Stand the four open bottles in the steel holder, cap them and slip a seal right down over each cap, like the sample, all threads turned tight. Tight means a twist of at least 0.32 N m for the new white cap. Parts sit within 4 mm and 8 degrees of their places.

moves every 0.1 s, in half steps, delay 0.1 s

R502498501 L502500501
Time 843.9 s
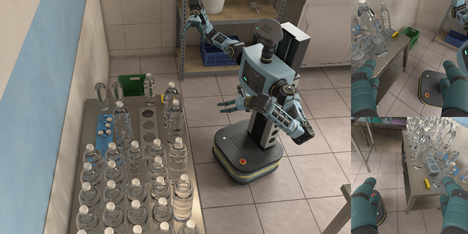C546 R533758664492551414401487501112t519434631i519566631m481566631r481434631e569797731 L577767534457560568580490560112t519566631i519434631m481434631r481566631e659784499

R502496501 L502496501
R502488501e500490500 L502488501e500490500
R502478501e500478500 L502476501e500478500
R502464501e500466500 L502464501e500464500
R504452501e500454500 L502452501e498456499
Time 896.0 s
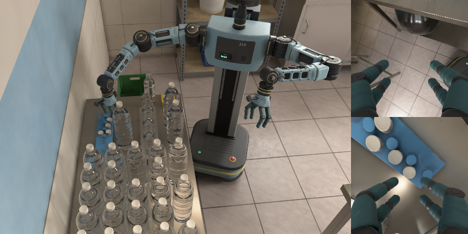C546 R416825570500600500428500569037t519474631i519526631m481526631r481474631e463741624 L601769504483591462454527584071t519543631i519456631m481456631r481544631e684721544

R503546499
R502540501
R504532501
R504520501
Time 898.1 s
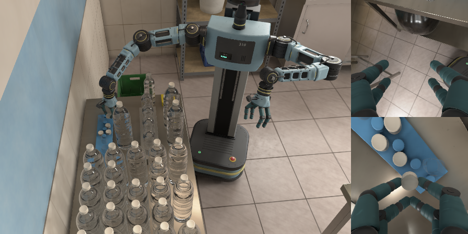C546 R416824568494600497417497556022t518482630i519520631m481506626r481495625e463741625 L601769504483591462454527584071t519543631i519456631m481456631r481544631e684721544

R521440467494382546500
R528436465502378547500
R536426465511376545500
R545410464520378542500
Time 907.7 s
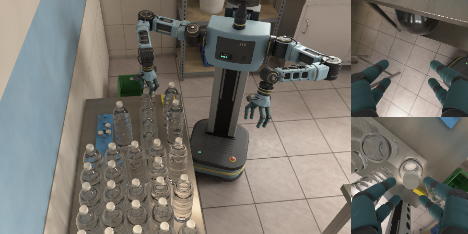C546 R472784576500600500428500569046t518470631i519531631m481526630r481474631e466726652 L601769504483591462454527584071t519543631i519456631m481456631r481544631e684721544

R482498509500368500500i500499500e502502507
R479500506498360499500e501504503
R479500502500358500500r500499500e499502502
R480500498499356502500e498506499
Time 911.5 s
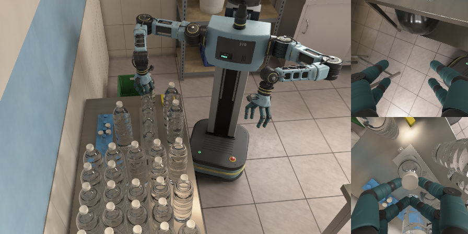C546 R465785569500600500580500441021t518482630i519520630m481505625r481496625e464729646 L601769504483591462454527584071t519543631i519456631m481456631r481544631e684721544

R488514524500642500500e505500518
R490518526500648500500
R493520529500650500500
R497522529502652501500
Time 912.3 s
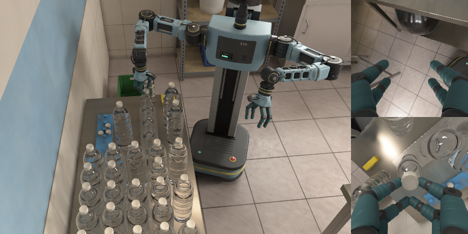C546 R464785576500600499440499420021t518482629i519520630m481505625r481496625e466726653 L602769504483591462454527584071t519543631i519456631m481456631r481544631e684721544

R515524513504650499500e502500507
R516524509504650499500e499508502
R515524505504652499500e497508495
R515524498504652499500i500457472
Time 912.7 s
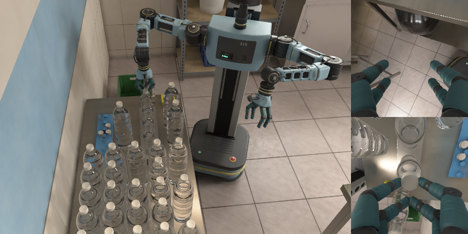C546 R467785578500600498400500490021t518482629i519520630m481505625r481496625e467726655 L602769504483591462454527584071t519543631i519456631m481456631r481544631e684721544

R512524495505642497500
R508522494503624497500
R504522495503592497500
R500524500505556497500
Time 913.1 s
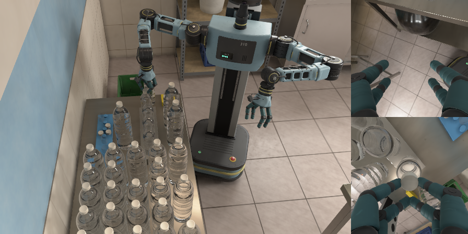C546 R470785577499600498422501563021t517482629i519519630m481505625r481496625e467726654 L602769504483591462454527584071t519543631i519456631m481456631r481544631e684721544

R497524501505528497500
hold
hold
hold
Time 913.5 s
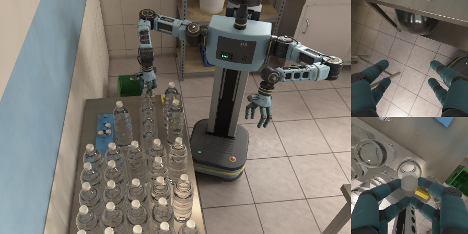C546 R471785576498600498439501579021t517482629i519519630m481505625r481496625e467726653 L602769504483591462454527584071t519543631i519456631m481456631r481544631e684721544

R501506503505502497500t501524489i500465481m500479486r500521486
R506492500t501508497i500487496m500492496r500508496
R507490498t500499500i500501500m500501500r500499500
R506492500503502497500t500497500i500503499m500503500r500497500
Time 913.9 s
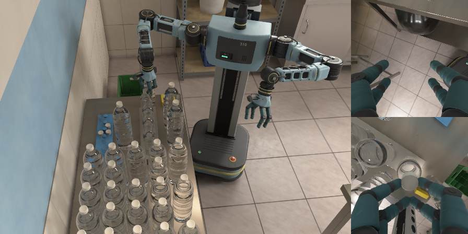C546 R471785576498600499439500579022t517482629i519520630m481505625r481495626e466726653 L601769504483591462454527584071t519543631i519456631m481456631r481544631e684722544

Rt500495500i500504499m500505500r500495500
R505492504t501489501i500510500m500516503r500483503
R503480503500500500500t501488501i500509501m500518504r500481504
R498468499497494501500t502489501i500505501m500517504r500483504
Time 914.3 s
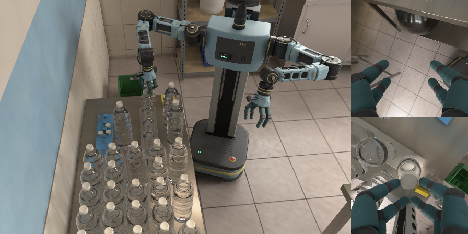C546 R472784576500600500439500579033t517475630i519525630m481511626r481489626e466727652 L601769504483591462454527584071t519543631i519456631m481456631r481544631e684721544

R484452491493470508500t501499501m500511503r500489503
R467442479487440515500m500507502r500494502
R449444467483408526500r500496501
R435452459481386534500
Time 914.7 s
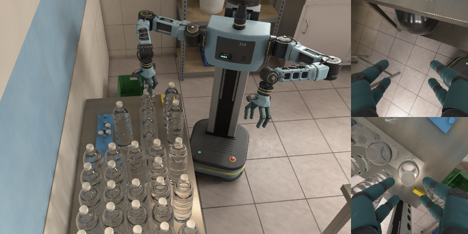C546 R469778574497600497429500571046t518468631i519530631m481528631r481473631e466726652 L601769504483591462454527584071t519543631i519456631m481456631r481544631e684721544

R421462452485372541500
R410470447490366545500e497508497
R395478440496364547500
R384484434502364547500
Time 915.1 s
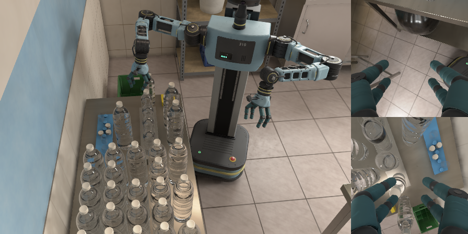C546 R457771566484597481402487512044t518470631i519530631m481530631r481471631e466726653 L601769504483591462454527584071t519543631i519456631m481456631r481544631e684721544

R371492430507366546500
R365502428511366545500
R373524437515366547500
R388546450517366547500
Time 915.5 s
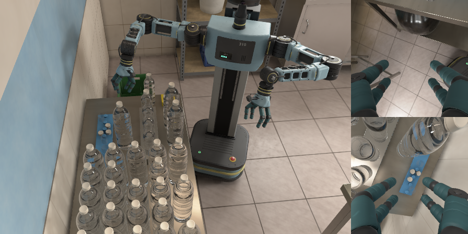C546 R437769555480593470426466442044t518470631i519530631m481530631r481470631e464729646 L601769504483591462454527584071t519543631i519456631m481456631r481544631e684721544

R408572467517364547500
R426592483517364545500
R441610494517364547500
R453622504515366547500
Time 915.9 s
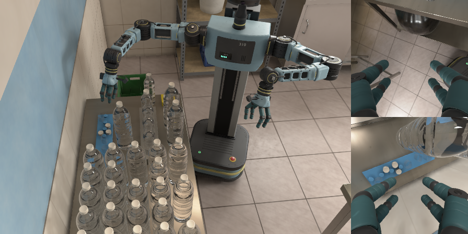C546 R421778547483592464496463407044t518470631i519530631m481530631r481470631e462732637 L601769504483591462454527584071t519543631i519456631m481456631r481544631e684721544

R463634511512366548500
R471640518511368545500
R480640525509374545500
R485634527508384542500
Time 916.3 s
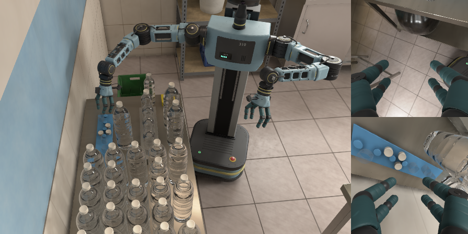C546 R414799548489591460568478430044t518470631i519530631m481530631r481470631e462736633 L601769504483591462454527584071t519543631i519456631m481456631r481544631e684721544

R490610524506408535500
R494580519504434526500
R498544512501462517500
R502520507
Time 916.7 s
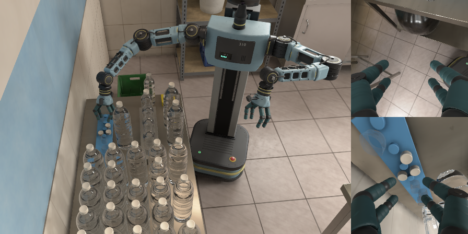C546 R411818551494591458597497478044t518470631i519530631m481530631r481470631e463742629 L601769504483591462454527584071t519543631i519456631m481456631r481544631e684721544

hold
hold
hold
R502508501500498500500t500504500i500497501m500497500r500503500
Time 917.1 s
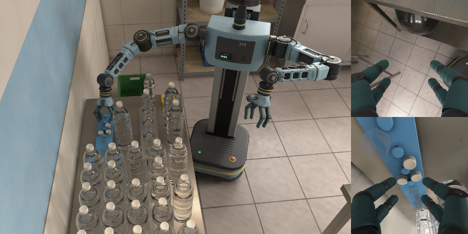C546 R411821552494590458599500486044t518470631i519530631m481530631r481470631e463743628 L601769504483591462454527584071t519543631i519456631m481456631r481544631e684721544

R503520499t500506499i500491499m500490498r500510498
R504534499503498499500t500503500i500497500m500497500r500503500
R504544499t500507498i500489497m500488497r500511497e505520472
R504548501t500499501i500502501m500502501r500497501
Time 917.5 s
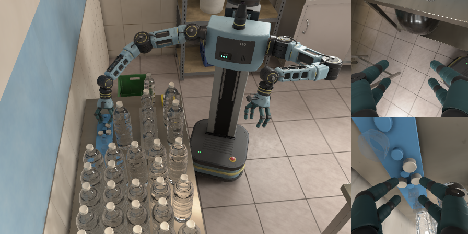C546 R411824552495591458599500487034t518474631i519525630m481524631r481476630e463745627 L601769504483591462454527584071t519543631i519456631m481456631r481544631e684721544

R502546501r500497501
R501538503t500497501m500506501
R501532503
R501520503i500501500
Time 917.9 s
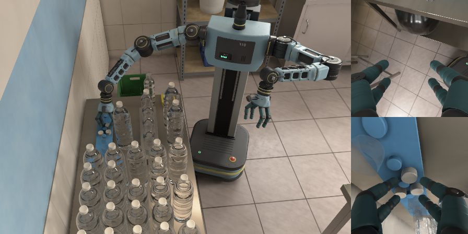C546 R411832552495591459599500487036t518474631i519526631m481525631r481474631e464749623 L601769504483591462454527584071t519543631i519456631m481456631r481544631e684722544

hold
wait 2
R504498501
hold
hold
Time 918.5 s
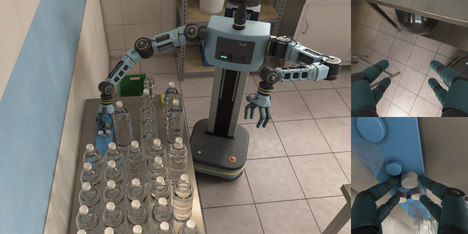C546 R411834552495591459599500487036t518474631i519526631m481527631r481474631e465750622 L601769504483591462454527584071t519543631i519456631m481456631r481544631e684722544

Rt500512500i500488500m500489500r500512500
hold
Ri500489500m500489500
Rt500506497i500488496m500491497r500510496
Rt500514493i500476489m500482491r500518490
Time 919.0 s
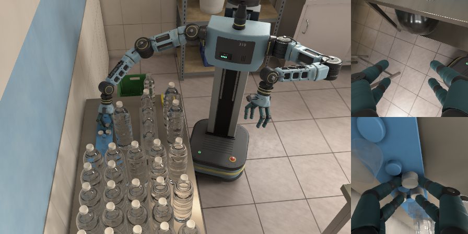C546 R411834552495591459599500487025t518480632i519521632m481517631r481484631e465750622 L601769504483591462454527584071t519543631i519456631m481456631r481544631e684722544

Rt500516492i500473487m500481490r500519489
R502490501t500514494i500477489m500488493r500512493
R502474501t500510497i500483493m500499500r500501500
R511446499497500503500i500482493m500498500r500502500
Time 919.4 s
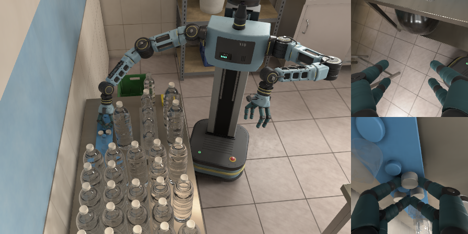C546 R411834552495591459599500487023t518481630i519520631m481506626r481495625e465750622 L601769504483591462454527584071t519543631i519456631m481456631r481544631e684722544

R526416496493498508500t500511496m500498499
R557388493490492512500r500503499
R587370490493484510500t500514494i500478490m500493496r500507496
R608360490496478505500t500516493i500474487m500489494r500510494
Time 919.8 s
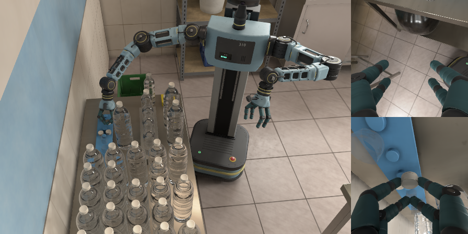C546 R414823551492590457599503488023t518481630i519520631m481507626r481494626e463743630 L601769504483591462454527584071t519543631i519456631m481456631r481544631e684722544

R619354489500474500500t500519492i500470485m500486492r500513492
R621352490503474497500t500521491i500467482m500483490r500516490
R622354492503472497500t500523490i500464479m500481488r500519488
R626360493504472495500t500524489i500462478m500479487r500520487
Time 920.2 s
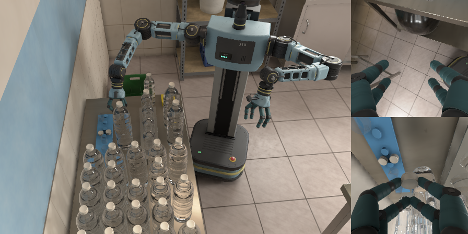C546 R432800549495589455600505500022t518481630i519520631m481506626r481495625e463732642 L601769504483591462454527584071t519543631i519456631m481456631r481544631e684722544

R631372495504470495500m500480487
R637394497504470495500
R640422500504470495500
R627454502504474495500
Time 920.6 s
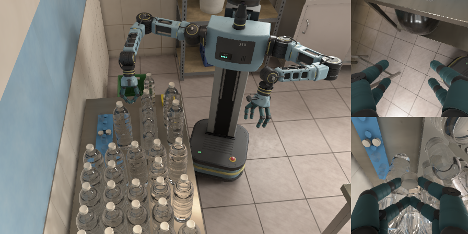C546 R453780548503590456599504515022t518481630i519520631m481506626r481496625e465727647 L601769504483591462454527584071t519543631i519456631m481456631r481544631e684722544

R600482502504480495500
R566498502
R537504503
Rt501519492i500469484m500487492r500513492
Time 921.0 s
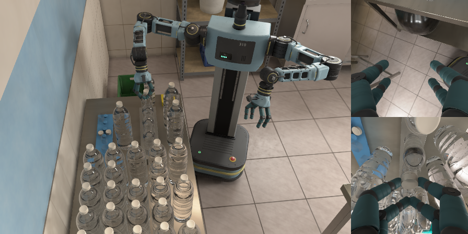C546 R470774548510591459596502526022t518481630i519520631m481506626r481496625e465727648 L601769504483591462454527584071t519543631i519456631m481456631r481544631e684722544

R506500502501498498500t501513496i500477490m500495498r500505498
Rt500510498i500482493m500499500r500501500
Rt500510497
Rr500502499
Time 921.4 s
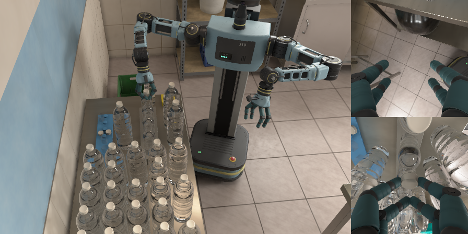C546 R472775548511591459596500528023t519480630i519520631m481507626r481495626e465727647 L601769504483591462454527584071t519543631i519456631m481456631r481544631e684722544

R503502499
R503506497
R504514495
R504518493
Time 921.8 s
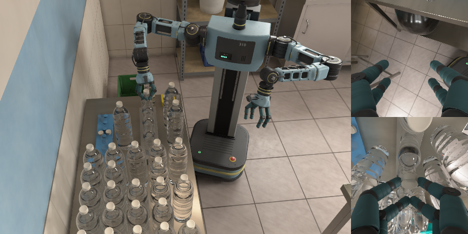C546 R472775548511591459596500528023t519480631i519520631m481507627r481494626e465727647 L601769504483591462454527584071t519543631i519456631m481456631r481544631e684722544

R506518495
R505514497500498500500
R504510499498492499500
R504508501498484499500
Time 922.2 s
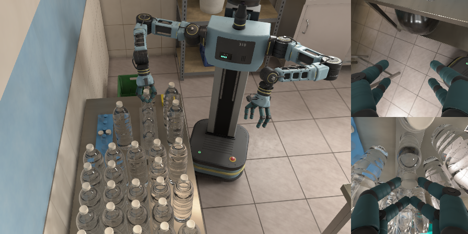C546 R472778547512591460596500528023t519480631i519520631m481507627r481494626e464728646 L601769504483591462454527584071t519543631i519456631m481456631r481544631e684722544

R504506501500472500500
R505506504500460500500
R505506504500452500500
R505508504500448500500t500512496i500480492m500495498r500505498
